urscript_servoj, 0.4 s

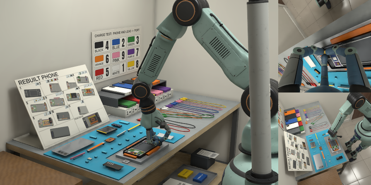R joints -3 32 115 -25 39 -5, 386 -47 18, -17 -27 -95, 84 46 -28, 6, tips 0 -11 133, 10 6 133, -10 5 133. Torso joints 290. Base. Camera -320 1192 614, 53 -81 -26, -84 -55 1
servoj([-0.0490, 0.5588, 2.0117, -0.4402, 0.6893, -0.0949])
rq_move(244)
set_thumb([0.000, -0.011, 0.133])
set_index([0.010, 0.006, 0.133])
set_middle([-0.010, 0.005, 0.133])
set_torso([0.290])
set_base([0.000, 0.000, 0.0000])

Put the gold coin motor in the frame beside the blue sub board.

rq_move(236)
set_thumb([0.000, -0.013, 0.133])
set_index([0.012, 0.007, 0.133])
set_middle([-0.012, 0.006, 0.133])
